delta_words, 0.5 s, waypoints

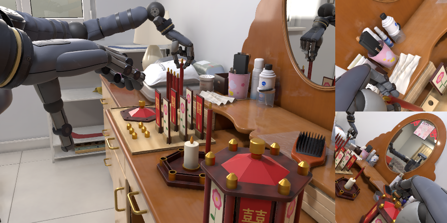R -94 140 413, 31 86 40, 53 -50 68, 96, tips 15 -12 123, 21 106 124, 4 106 125, -13 107 122, -28 104 102. L 57 238 1248, 0 100 0, -100 0 6, 8, tips 15 -35 125, 23 -57 125, 6 -58 126, -10 -40 63, -21 -39 57. Base. Camera 462, 0 32 95, 100 -1 0

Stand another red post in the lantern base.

R right 1t500500500 L right 13 up 101 near 63 tipaway 0 close 8t500492498i499503499m500505498r500500495l500499496 B499500500
